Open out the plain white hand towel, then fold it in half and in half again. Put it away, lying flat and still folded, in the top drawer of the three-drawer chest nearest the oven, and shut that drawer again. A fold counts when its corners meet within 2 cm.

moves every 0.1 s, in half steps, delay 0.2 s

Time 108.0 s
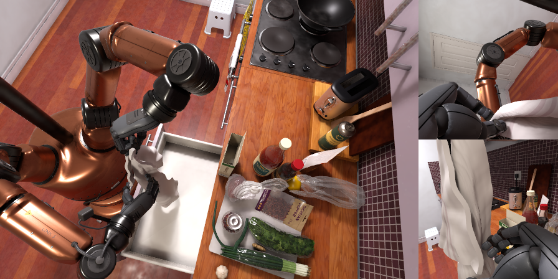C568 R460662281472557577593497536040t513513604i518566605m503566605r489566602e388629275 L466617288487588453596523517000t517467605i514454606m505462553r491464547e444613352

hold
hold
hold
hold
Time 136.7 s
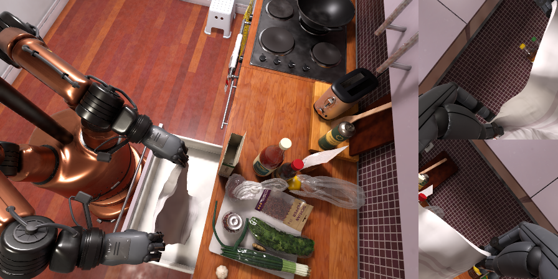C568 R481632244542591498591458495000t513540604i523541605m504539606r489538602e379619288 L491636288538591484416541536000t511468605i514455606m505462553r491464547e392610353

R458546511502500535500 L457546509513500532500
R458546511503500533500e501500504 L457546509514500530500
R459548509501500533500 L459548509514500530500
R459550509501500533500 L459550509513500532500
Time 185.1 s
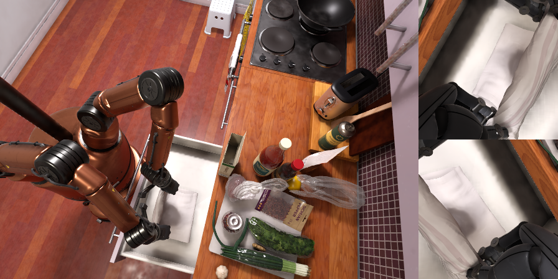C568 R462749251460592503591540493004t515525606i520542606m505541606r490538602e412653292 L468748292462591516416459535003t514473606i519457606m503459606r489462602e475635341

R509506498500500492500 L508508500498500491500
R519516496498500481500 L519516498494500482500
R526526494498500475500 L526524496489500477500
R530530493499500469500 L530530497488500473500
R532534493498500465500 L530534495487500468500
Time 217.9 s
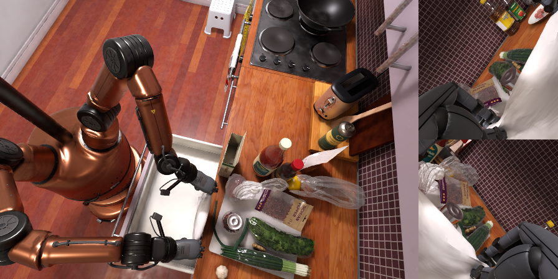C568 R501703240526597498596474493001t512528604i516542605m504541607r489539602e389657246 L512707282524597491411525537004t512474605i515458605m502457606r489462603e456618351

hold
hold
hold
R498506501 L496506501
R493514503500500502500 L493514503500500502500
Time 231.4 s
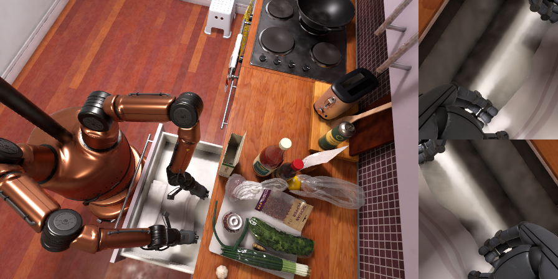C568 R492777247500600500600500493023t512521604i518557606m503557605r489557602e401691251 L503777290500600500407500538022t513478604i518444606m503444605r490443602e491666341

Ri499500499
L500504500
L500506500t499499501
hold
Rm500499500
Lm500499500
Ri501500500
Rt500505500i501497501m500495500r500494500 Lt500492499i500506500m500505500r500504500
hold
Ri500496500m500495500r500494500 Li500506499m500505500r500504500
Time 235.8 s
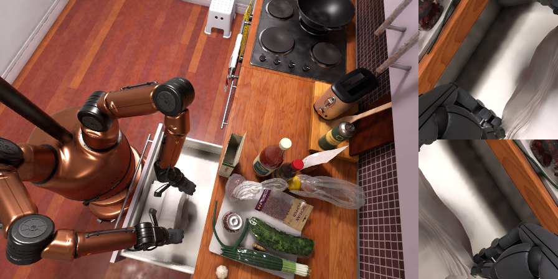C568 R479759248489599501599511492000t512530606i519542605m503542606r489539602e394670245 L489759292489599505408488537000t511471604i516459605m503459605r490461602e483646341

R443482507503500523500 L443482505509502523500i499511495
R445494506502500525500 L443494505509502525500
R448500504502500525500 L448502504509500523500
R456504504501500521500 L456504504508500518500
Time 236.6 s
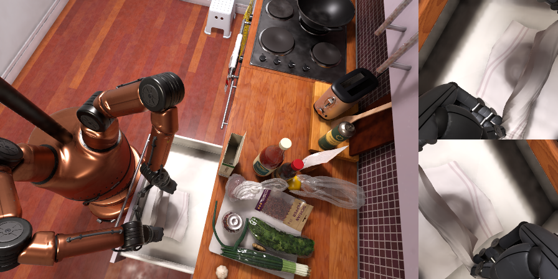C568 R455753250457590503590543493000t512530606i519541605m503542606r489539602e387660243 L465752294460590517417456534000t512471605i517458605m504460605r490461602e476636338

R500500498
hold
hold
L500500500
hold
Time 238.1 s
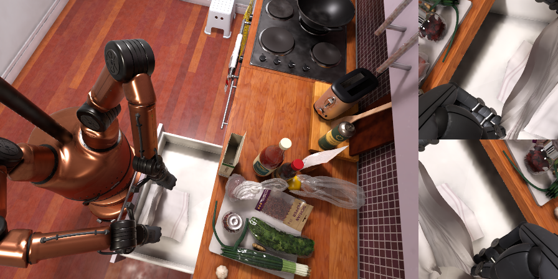C568 R457725250461592502592539494000t512530606i519541605m503542606r489539602e380647245 L468725293464592516415461536000t513471605i517458605m504460605r490461602e455617350

R511394496498500481500 L513396499493500484500
R511396496499500477500e466470506 L513396499492500480500
R511398496499500477500e470476505 L513396499492500480500
R512396494499500479500 L513396497492500480500
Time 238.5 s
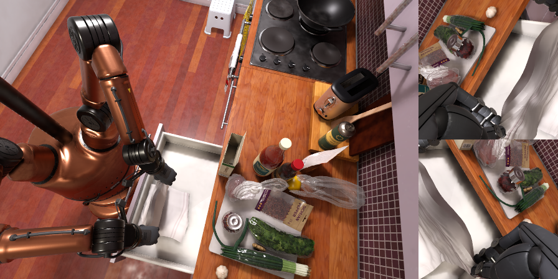C568 R460702249471596501595529494000t512530606i519541605m503542606r489539602e374639248 L471702293473596512412470538000t513471605i517458605m504460605r490461602e435609358

R513396497499500479500 L513398497492500482500
R517398498499500479500 L517398498492500482500
R519398496499500477500 L519398498490500479500
R520404494500500473500 L521404497489500475500
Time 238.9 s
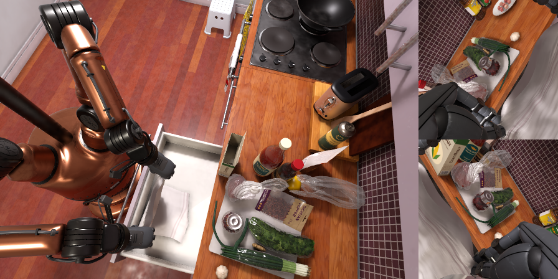C568 R463682248485599501599515494000t512530606i519542605m503542606r489539602e368633250 L474682292486599507409485539000t513471604i517458605m504460605r490461602e421608365

R522410493498500471500 L522410495488500473500e463500508
R523414491497500467500 L524416495487500468500
R524418493498500463500 L526420496485500466500
R527424492498500463500e487500495 L528422494485500466500
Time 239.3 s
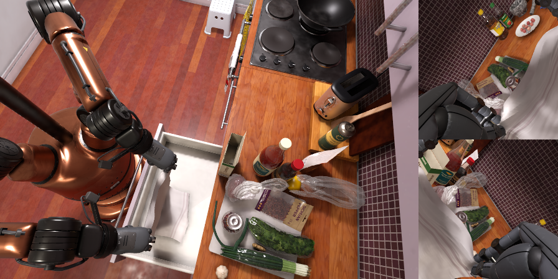C568 R469659247506600500600494494000t512531606i519542605m503542606r489539602e366629253 L479658291506600498408506539000t513470604i517458605m504459605r490461602e413608368

R530424493498500463500e493504494 L530424495485500466500
R531426491498500463500 L532424493485500466500
R530426493496500462500 L530426493485500466500
R535430492497500460500 L534432494486500464500
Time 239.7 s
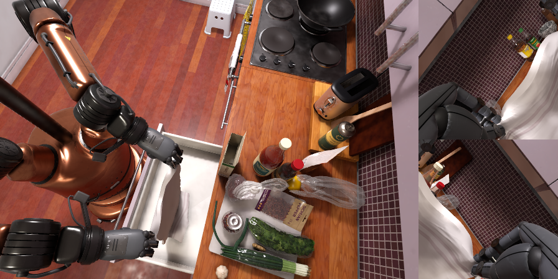C568 R476641245534594498594466494000t512531606i519542605m503543606r489539602e364629252 L486641289531594487413533537000t513470604i517457606m504459606r490461602e406609369

R539442491498500463500 L539442492485500466500
R540462489500500475500 L539462491489500477500
R539480491499500485500m501492496 L539478491493500486500
R539492492500500490500 L539492491496500491500
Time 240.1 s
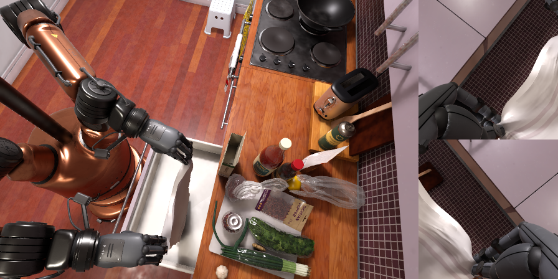C568 R483627244556583496583444496000t512531606i519542605m503543606r489539602e366629252 L494627288551583479423555533000t513470604i517457606m504459606r490461602e400609364

R539498491500500492500 L539500491497502493500
R538502488499500494500 L537502490497500495500
R537506490499502494500 L537504492497500495500
R532504493499502494500 L532502493497500495500
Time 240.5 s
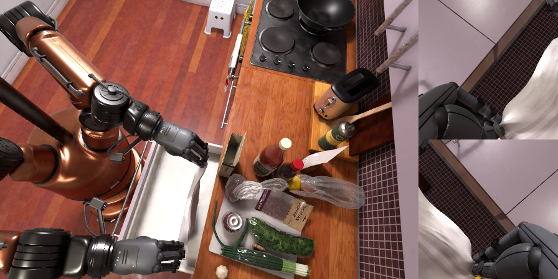C568 R493623241565576496576435496000t512531606i519542605m505543607r489539602e374634252 L504623285560576475430565530000t513469604i517457606m504459606r490461602e402607358

R524502495499500496500 L524502495499500496500
R513500497 L513500499
hold
hold
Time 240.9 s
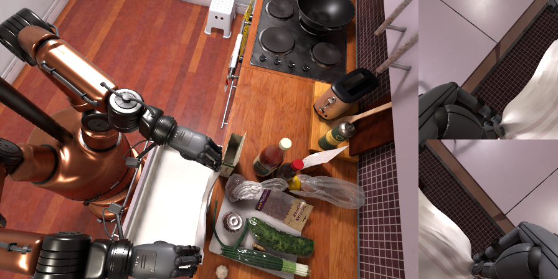C568 R500624239568573496573432496000t512531606i519542605m505543607r489539602e381638254 L511624283562574473432568529000t513469604i517457606m504459606r490461602e404607350

hold
hold
L500500500
hold
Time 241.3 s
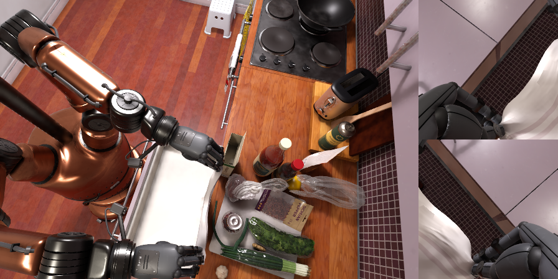C568 R501624239568573496573432496000t512531606i519542605m505543607r489539602e382638254 L511624283562574473433568529000t513469604i517457606m504458606r490461602e404606350

hold
hold
hold
hold
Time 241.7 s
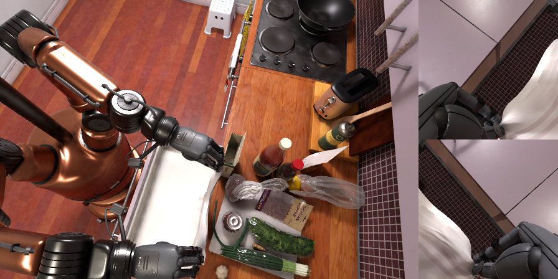C568 R501624239568573496573432496000t512531606i519542605m505543607r489539602e382638254 L511624283562574473433568529000t513469604i517457606m504458606r490461602e404606350

hold
hold
hold
hold
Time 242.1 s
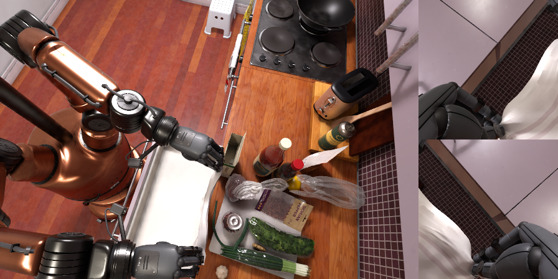C568 R501624239568573496573432496000t512531606i519542605m505543607r489539602e382638254 L511624283562574473433568529000t513469604i517457606m504458606r490461602e404606350

hold
hold
hold
hold
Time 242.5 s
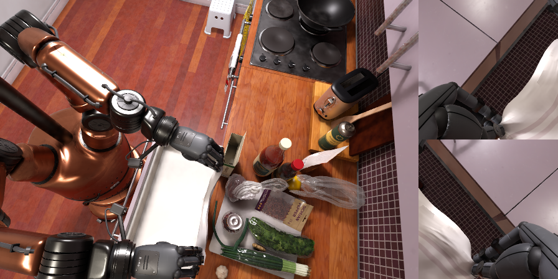C568 R501624239568573496573432496000t512531606i519542605m505543607r489539602e382638254 L511624283562574473433568529000t513469604i517457606m504458606r490461602e404606350

hold
hold
hold
hold
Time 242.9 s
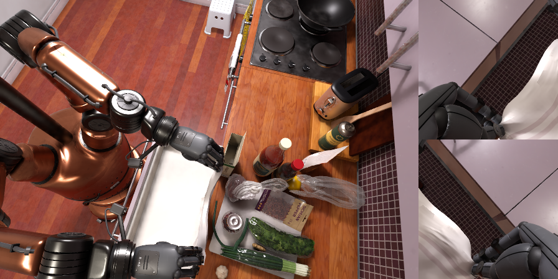C568 R501624239568573496573432496000t512531606i519542605m505543607r489539602e382638254 L511624283562574473433568529000t513469604i517457606m504458606r490461602e404606350

hold
hold
hold
hold
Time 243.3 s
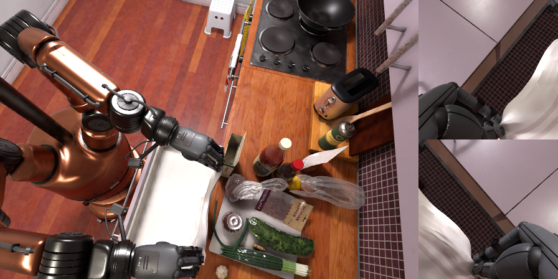C568 R501624239568573496573432496000t512531606i519542605m505543607r489539602e382638254 L511624283562574473433568529000t513469604i517457606m504458606r490461602e404606350

hold
hold
hold
hold
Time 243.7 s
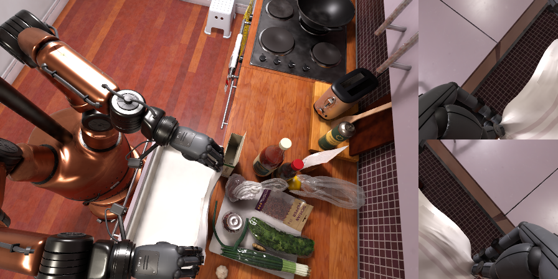C568 R501624239568573496573432496000t512531606i519542605m505543607r489539602e382638254 L511624283562574473433568529000t513469604i517457606m504458606r490461602e404606350

hold
hold
hold
R493504503500500502500 L493504503500500502500
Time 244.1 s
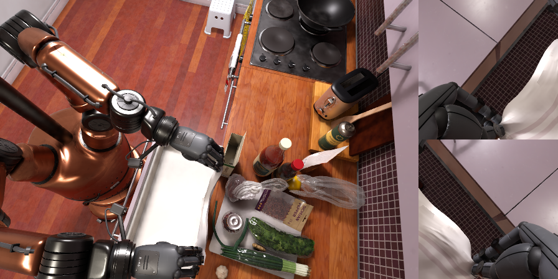C568 R501624239568573496573432496000t512531606i519542605m505543607r489539602e382638254 L511624283562574473433568529000t513469604i517457606m504458606r490461602e404606350

R487510503501500506500 L487510503501500504500
R480516506500500508500 L480516506504500507500
R476518507500500510500 L476518507506500512500
R470518507501500515500 L470518507505500513500
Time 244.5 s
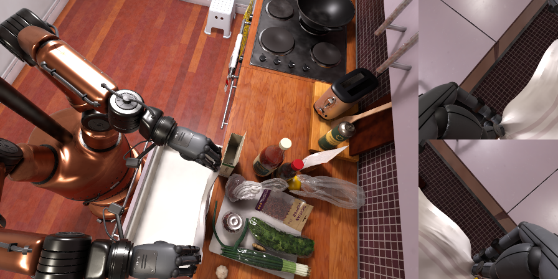C568 R499625239567574496574433496000t512531606i519542605m505543607r489539602e381637254 L510625283561575474431567529000t513469604i517457606m504459606r490461602e404607351

R463514510502500517500 L465516508507500516500
R458512511501500521500 L458512511508500518500
R456510512501498521500 L454510512508500518500
R454510512501498521500 L454510512508500518500
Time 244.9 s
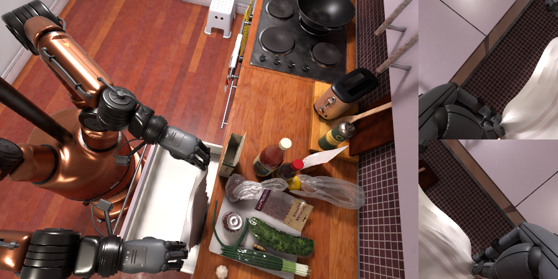C568 R493630241559581496581441495000t512531606i519542605m505543607r489539602e374634253 L503629285554581477425558532000t513470604i517457606m504459606r490461602e405607359

R455510510501500521500m499492496 L455510510510500521500
R461508509500500518500 L461508509508500518500
R472506508499500514500e488494499 L472506508505500513500
R485504505500500508500t503524491i498488495 L485502505
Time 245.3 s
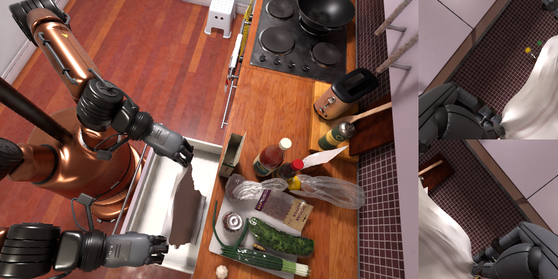C568 R481632244544590497590456495000t512531606i519541605m503543606r489539602e368630253 L492632288540590483417543536000t513470604i517457606m504459606r490461602e406608366

hold
hold
hold
hold
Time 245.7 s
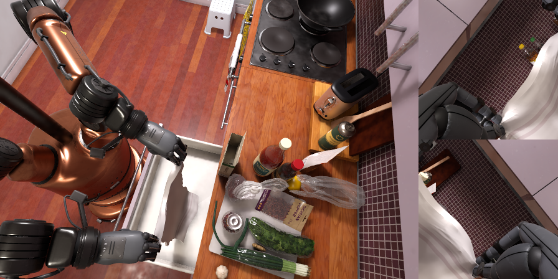C568 R478633245539592497592461495000t510531606i514542605m502542606r489539602e367629253 L489633288536592484416539537000t513470604i517457606m504459606r490461602e406609368

hold
hold
hold
hold
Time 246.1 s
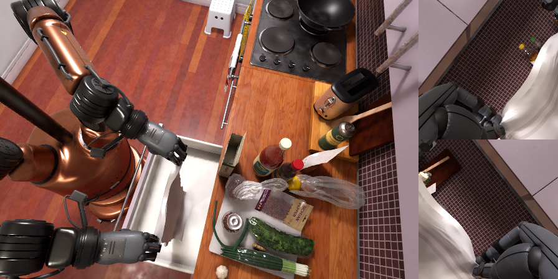C568 R479633245539592497592460495000t510531606i514542605m502542606r489539602e367629253 L489633288536592484416539537000t513470604i517457606m504459606r490461602e406609368

hold
hold
hold
hold
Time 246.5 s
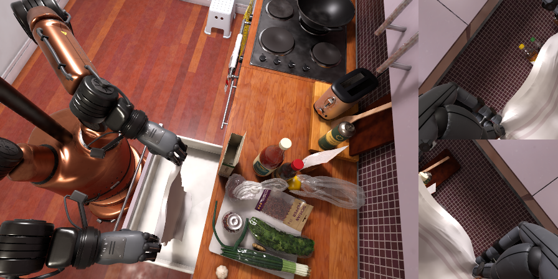C568 R479633245539592497592460495000t510531606i514542605m502542606r489539602e367629253 L489633288536592484416539537000t513470604i517457606m504459606r490461602e406609368

hold
hold
hold
hold
